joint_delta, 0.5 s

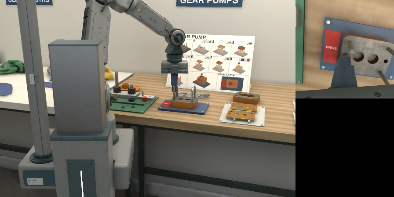R joints -7 23 -63 117 25 55 -67, 347 -297 78, 0 0 -100, -4 -100 0, 0. Torso joints 445. Camera -1068 -212 492, 95 2 -31, 2 -100 -1

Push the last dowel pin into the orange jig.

R477486474484481528515519
